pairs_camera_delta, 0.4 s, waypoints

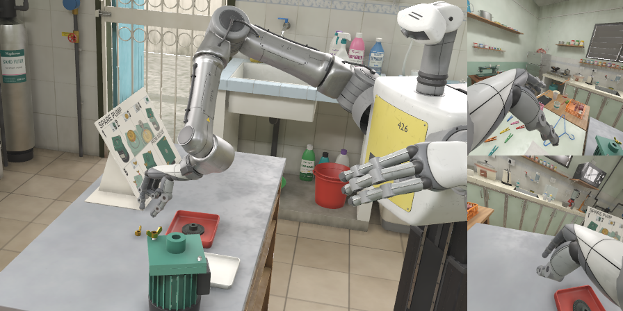R -214 132 1422, -37 90 23, -79 -44 44, 10, tips 15 32 135, 16 70 136, 7 47 79, -11 43 71. L 199 40 807, -71 38 59, 66 10 74, 104, tips 9 10 133, 25 -112 135, 7 -113 135, -11 -113 131. Base. Camera 818, 6 -92 -38

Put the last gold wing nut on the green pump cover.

R: position x=-45 y=+16 z=+142 rotation rx=+11.4 ry=-9.3 rz=-22.0 grip=+1 thumb thumb_x=+0 thumb_y=+0 thumb_z=+0 index index_x=+0 index_y=+0 index_z=+0 middle middle_x=+0 middle_y=+0 middle_z=+1 ring ring_x=+0 ring_y=+0 ring_z=-1 | L: position x=-1 y=-1 z=+1 rotation rx=+0.0 ry=+0.0 rz=+0.0 | base forward=+0 left=+0 turn_left=+0.0
